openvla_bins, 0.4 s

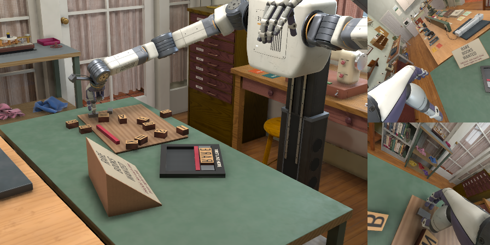R -384 -56 2015, -1 93 37, -35 -36 87, 29, tips 15 25 124, 24 69 125, 6 68 125, -10 40 66, -21 39 60. L 243 -226 1224, -1 93 37, 80 -22 56, 96, tips 15 12 123, 21 -106 124, 4 -106 125, -13 -107 122, -28 -104 102. Base. Camera 744, 1 -93 -37

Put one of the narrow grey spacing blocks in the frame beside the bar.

128 138 132 128 128 128 50 128 132 128 128 125 127 128 124 128 128 128 128 128 128 128 128 128 128 128 128 128 255 128 128 128 128 128 128 128 128 128 128 128 128 128 128 128 128 128 128
